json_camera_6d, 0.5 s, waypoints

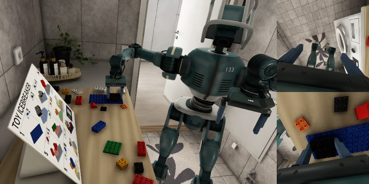R -135 24 1054, -11 88 47, -98 -1 -21, 62. L 333 111 620, -12 88 45, -94 -24 23, 110. Base. Camera 562, 12 -88 -45
{"right": {"position": [-0.135, 0.024, 1.054], "rotation": [0.181, 0.478, -0.860, -0.978, -0.007, -0.209], "gripper": 0.062}, "left": {"position": [0.333, 0.111, 0.620], "rotation": [-0.309, 0.400, -0.863, -0.944, -0.241, 0.226], "gripper": 0.110}, "base": [0.000, 0.000, 0.000]}

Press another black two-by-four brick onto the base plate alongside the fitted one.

{"right": {"position": [-0.136, 0.024, 1.059], "rotation": [0.173, 0.471, -0.865, -0.979, -0.016, -0.204], "gripper": 0.054}, "left": {"position": [0.333, 0.110, 0.620], "rotation": [-0.309, 0.400, -0.863, -0.944, -0.241, 0.226], "gripper": 0.110}, "base": [0.000, 0.000, 0.000]}
